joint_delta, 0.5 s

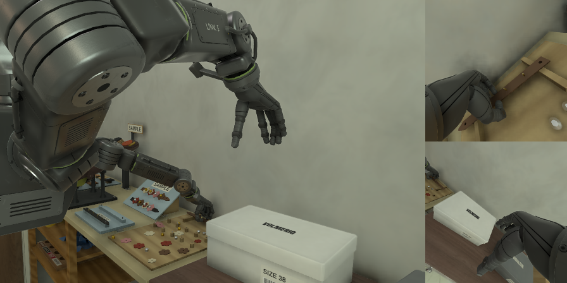R joints 37 121 -12 124 112 -64 26, 372 -373 419, 0 0 -100, 100 0 0, 81, tips 13 -10 103, 18 89 104, 3 90 105, -11 90 102, -24 88 86. L joints 74 13 -105 39 69 -35 41, 713 138 19, 0 0 -100, -100 5 0, 8, tips 15 -24 90, 15 -53 92, 5 -37 62, -8 -34 55, -18 -33 50. Torso joints 759. Base. Camera -104 -767 494, 68 72 -13, 73 -68 2

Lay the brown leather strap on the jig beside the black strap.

L509509498521493492513492t501496499i501505499m500500496r500500497l500500497 B500500500
